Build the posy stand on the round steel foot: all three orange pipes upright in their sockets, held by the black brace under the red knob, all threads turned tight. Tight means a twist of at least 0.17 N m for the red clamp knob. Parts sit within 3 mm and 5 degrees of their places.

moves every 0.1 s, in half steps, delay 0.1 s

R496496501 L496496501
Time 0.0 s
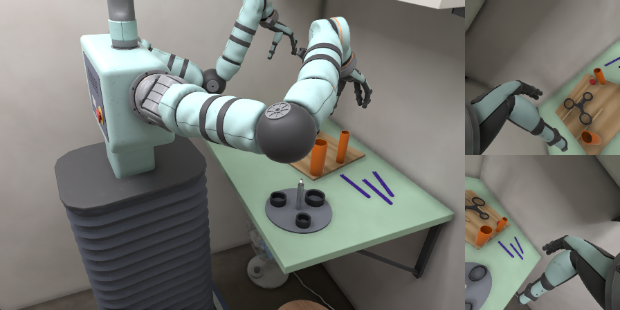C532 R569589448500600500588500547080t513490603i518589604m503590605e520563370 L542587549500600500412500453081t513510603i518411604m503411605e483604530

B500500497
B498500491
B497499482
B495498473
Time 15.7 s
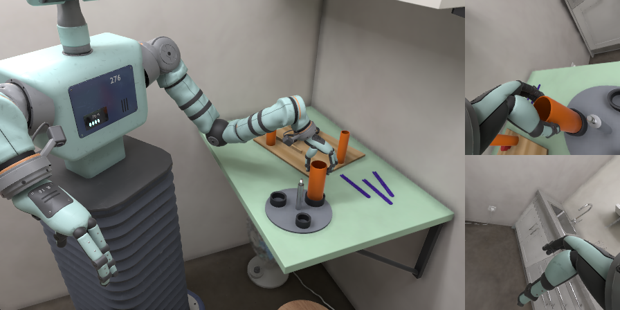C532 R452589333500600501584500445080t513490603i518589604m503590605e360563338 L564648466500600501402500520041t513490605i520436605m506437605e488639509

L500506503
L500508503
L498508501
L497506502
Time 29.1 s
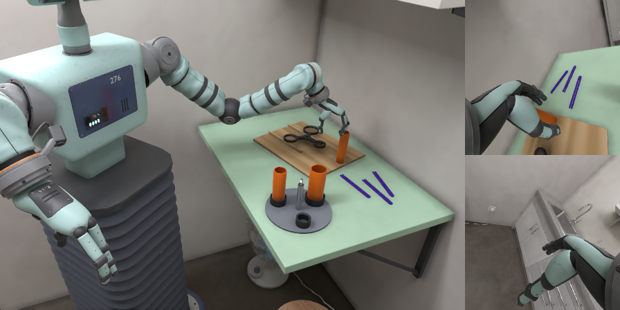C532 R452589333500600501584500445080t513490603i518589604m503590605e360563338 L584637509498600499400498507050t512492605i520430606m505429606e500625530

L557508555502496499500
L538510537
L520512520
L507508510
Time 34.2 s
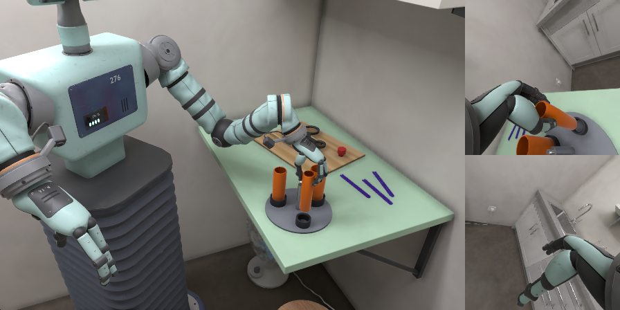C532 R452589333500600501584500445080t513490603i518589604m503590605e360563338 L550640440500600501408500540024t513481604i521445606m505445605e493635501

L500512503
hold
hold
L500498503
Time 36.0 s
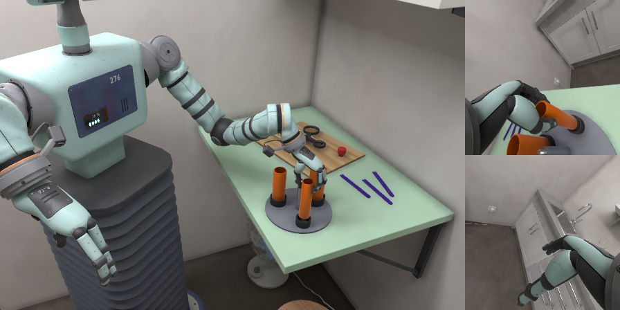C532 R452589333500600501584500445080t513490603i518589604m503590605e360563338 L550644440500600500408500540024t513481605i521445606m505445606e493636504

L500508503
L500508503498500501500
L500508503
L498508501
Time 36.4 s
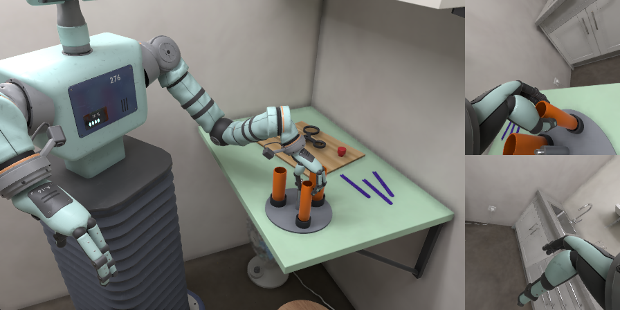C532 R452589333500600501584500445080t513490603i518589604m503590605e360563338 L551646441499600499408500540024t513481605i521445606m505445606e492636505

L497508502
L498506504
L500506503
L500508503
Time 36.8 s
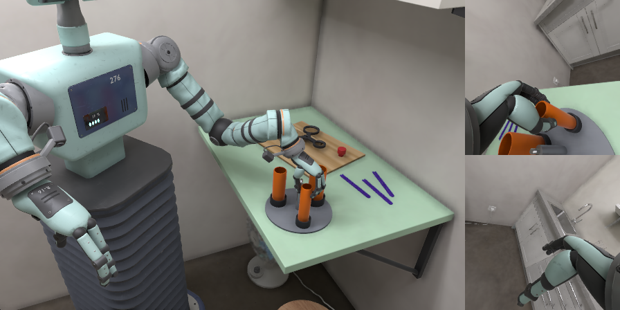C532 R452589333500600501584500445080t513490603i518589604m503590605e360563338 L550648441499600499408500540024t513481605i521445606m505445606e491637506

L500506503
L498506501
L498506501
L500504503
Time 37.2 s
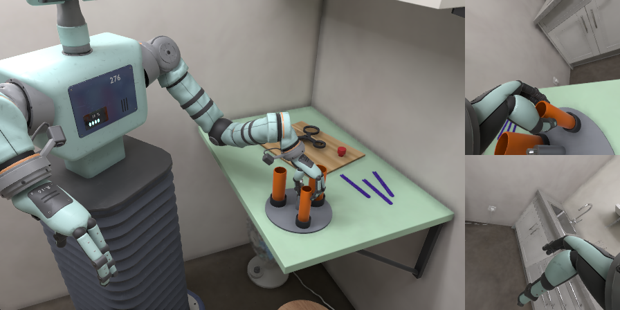C532 R452589333500600501584500445080t513490603i518589604m503590605e360563338 L550651441499600499408500540024t513481605i521445606m505445606e491637506

L500500503
Lt500480494
hold
Lt500485496i499508498m500507498
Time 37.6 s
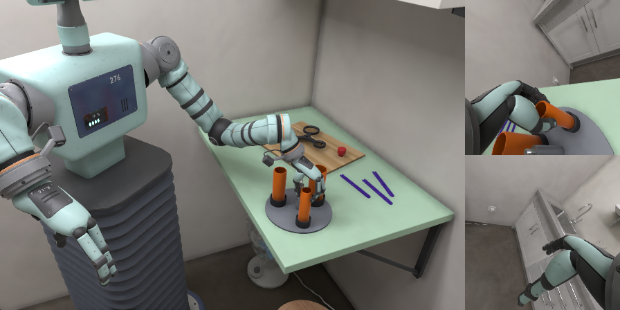C532 R452589333500600501584500445080t513490603i518589604m503590605e360563338 L551651441499600499408500540024t513481605i521445606m506445606e491637506

L498496501500502500500t501495499i500503499m500502499
Lt501501500i500499500m500500499
L500496503500502500500t501501500i500498500m500499500
L500496503500504500500t501502500i499498500m500498500
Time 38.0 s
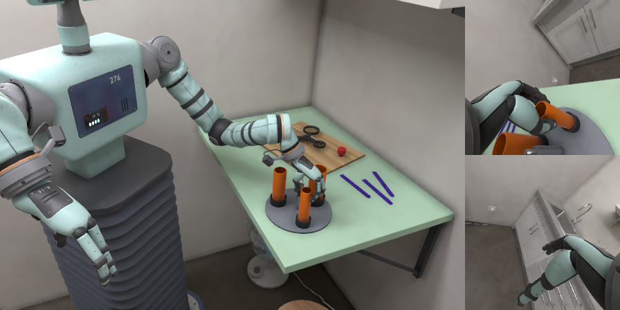C532 R452589333500600501584500445080t513490603i518589604m503590605e360563338 L550651440499600499409500541027t513483605i521444606m506444606e491637507

Lt500502500i500498500m500498500
L500492503500502500500t500505500i500493500m500493500
L500472503t500506500i500491500m500491500
L499450508t500503500
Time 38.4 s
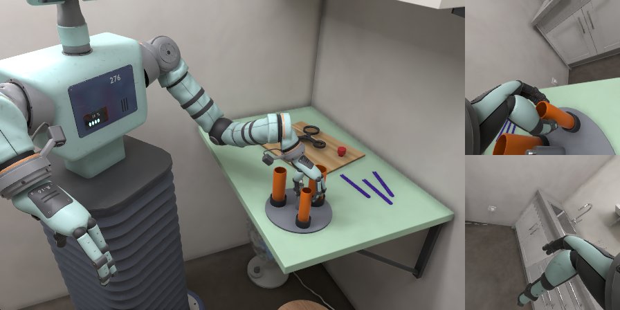C532 R452589333500600501584500445080t513490603i518589604m503590605e360563338 L551650441499600499410500543035t513486605i521439606m506439606e492637506

L505440536
L512444566
L517464590
L521488604
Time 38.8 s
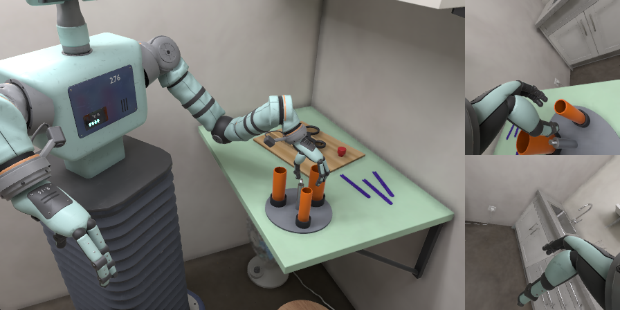C532 R452589333500600501584500445080t513490603i518589604m503590605e360563338 L552638450499600499410500543042t513488605i521433606m506433606e494635511

L520504610
L520510610
L521512607
L521514604
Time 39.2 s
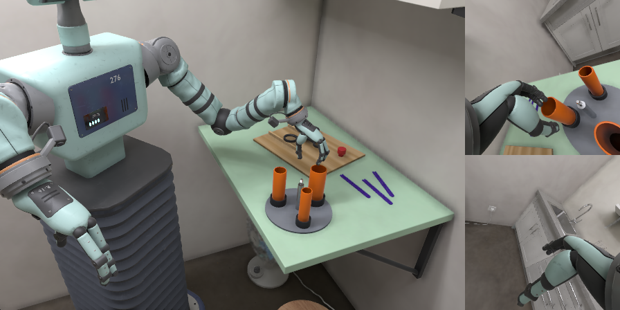C532 R452589333500600501584500445080t513490603i518589604m503590605e360563338 L557640474499600499410500543042t513488605i521433606m506433606e490635528

L520514606
L520514606
L520516606502498499500
L520516606e479494541
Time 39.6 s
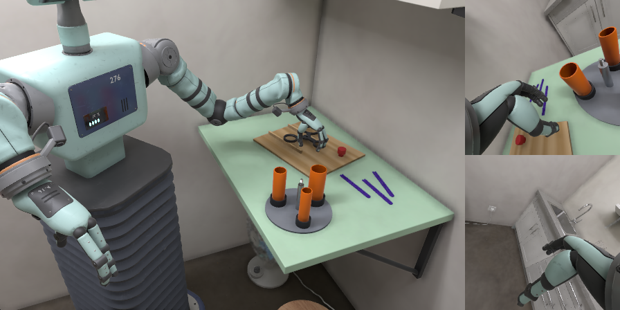C532 R452589333500600501584500445080t513490603i518589604m503590605e360563338 L562643497499600499410500543042t513488605i521433606m506433606e485634541

L521514607e482492536
L520514606502500499500e487488535
L520514606e490486533
L520514606e495486526
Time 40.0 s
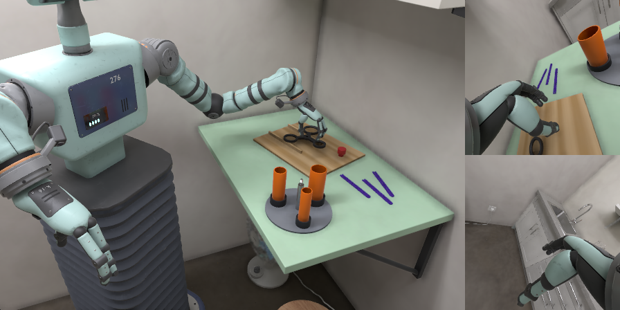C532 R452589333500600501584500445080t513490603i518589604m503590605e360563338 L567647521500600499410500543042t513488605i521433606m506433606e482631549

L521514604
L520518603
L518524604
L517528600
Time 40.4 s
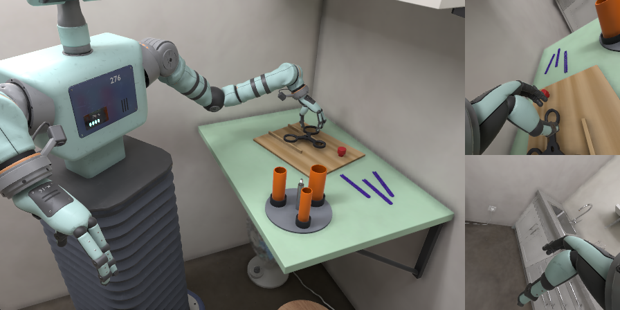C532 R452589333500600501584500445080t513490603i518589604m503590605e360564338 L572652544500600499410500543042t513488605i521433606m506433606e482627554

L515534584503498498500
L513538563
L505534536
L501522514
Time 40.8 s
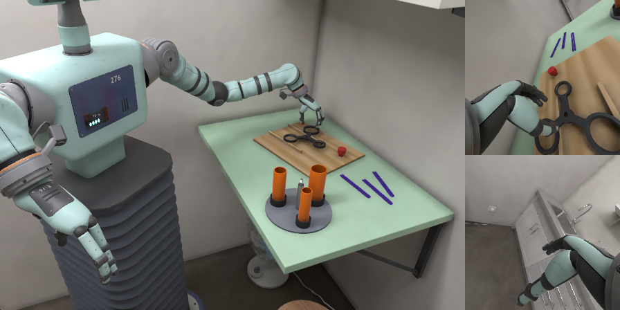C532 R452589333500600500584500445080t513490603i518589604m503590605e360564338 L575660561500600500409501542042t513488605i521433606m506433606e485624555

L501510504
L498502501
hold
L497498500
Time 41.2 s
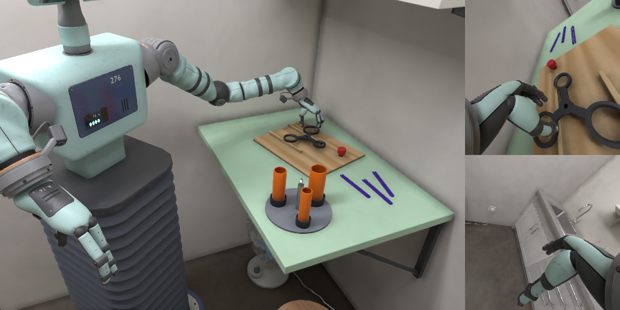C532 R452589333500600501584500445080t513490603i518589604m503590605e360564338 L575663562501600500409500542042t513488605i521433606m506433606e486624555

hold
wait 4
L498496497
hold
hold
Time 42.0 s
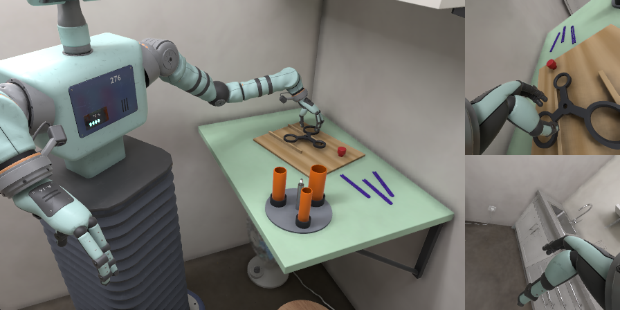C532 R452589333500600500584500445080t513490603i518589604m503590605e360564338 L575663562501600500409500542042t513488605i521433606m506433606e485624555

hold
L497508500t500494500i499506500m500506500
L496520498498500501500
L498526497t500494500i500506500m500506500
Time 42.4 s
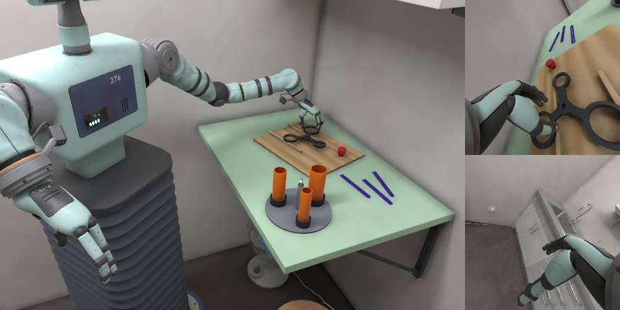C532 R452589333500600501584500445080t513490603i518589604m503590605e360564338 L575665562500600500409500542035t513485605i520437606m506437606e485625554

L499524498t500495500i500507500m500506500
L497518500t500496500i500507500m500506500
L497510500t500496500i500507500m500506500
L497504500t500496500i500507500m500506500
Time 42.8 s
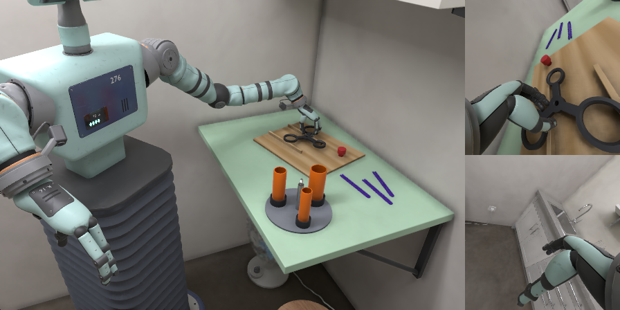C532 R452589333500600501584500445080t513490603i518589604m503590605e360564338 L575670561500600500409500542023t513480605i520445606m506444606e486625553

Lt500495500i500507500m500506500
Lt500495500i500508499m500506499
Lt500495500i500509499m500507499
Lt500500499m500506499
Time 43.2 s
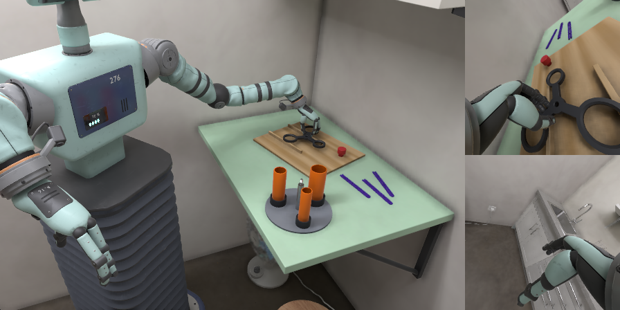C532 R452589333500600501584500445080t513490603i518589604m503590605e360564338 L575670561501600500409501542013t513476605i521451606m506451606e486626553

Lt500494499i499504499m499502499
Lt501485495i498506497m499504497
Lt502477492i498508496m499507496
L498496501t503477492i498509496m499508496
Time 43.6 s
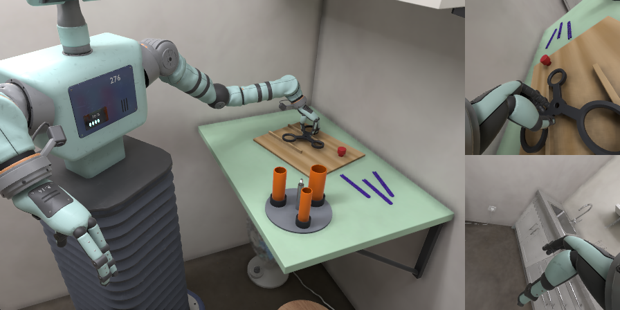C532 R452589333500600501584500445080t513490603i518589604m503590605e360564338 L575670561500600500409500542011t513475604i520452606m505452605e486626553

L498478497i498511496m499509496
L498458487500502500500e496502501
L489446458500506500500e489508498
L483444430500508500500
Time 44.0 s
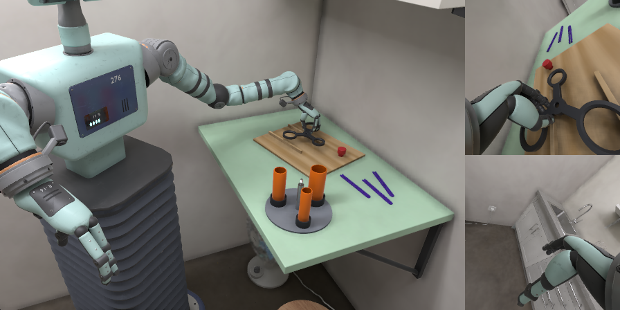C532 R452589334500600500584500445080t513490603i518589604m503590605e360564338 L574663557500600500410500544010t513475604i521452606m505452605e484627553

L479448413500512500500
L479454406498516501500
L479460406498518501500
L481462404498518501500e504510485
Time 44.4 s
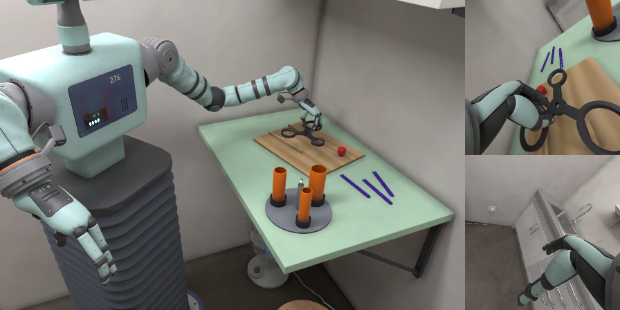C532 R452589333500600501584500445080t513490603i518589604m503590605e360563338 L570653537500600501415500553010t513475604i521452606m505452605e482629552

L479462403497518500500
L478462404497518500500
L478462404498516501500
L479464403498516501500e523498478
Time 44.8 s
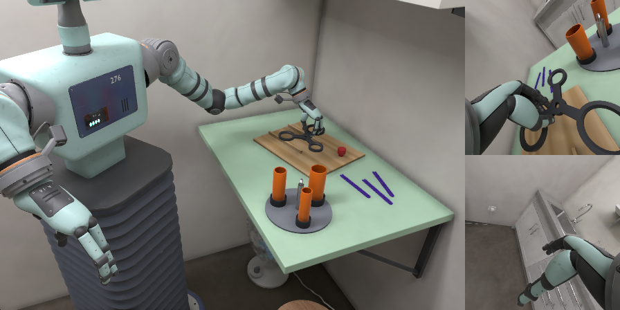C532 R452589333500600500584500445080t513490603i518589604m503590605e360563338 L566646516500600501423500563010t513475604i521452606m505452605e484629549

L479464403498518501500e527498472
L479462403498518501500e531494472
L481462404498518501500e533492470
L479464406497516500500e535490466
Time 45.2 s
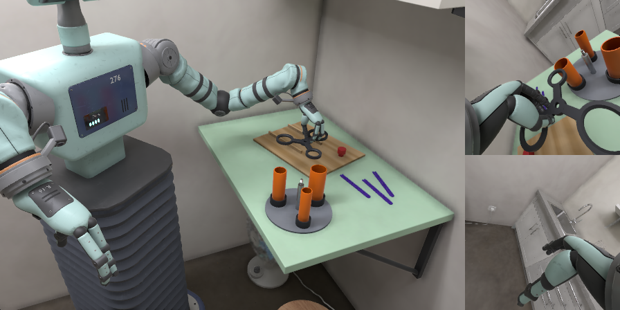C532 R452589333500600501584500445080t513490603i518589604m503590605e360563338 L562638494500600500432499573010t513475604i521452606m505452605e491628543

L478466404497516500500e533490460
L478470404500518500500e535492453
L478482404500516500500e530496447
L480496407498514501500e522502446
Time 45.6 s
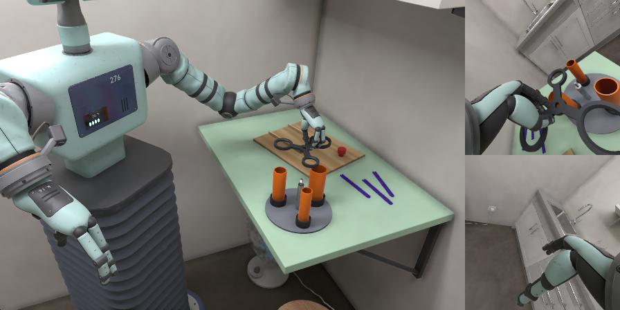C532 R452589333500600501584500445080t513490603i518589604m503590605e360563338 L557633473500600501441499581010t513475604i521452606m505452605e498627533

L485516426498512501500e507512452
L487536450
L492534476499504498500
L496524495499502498500i497511495
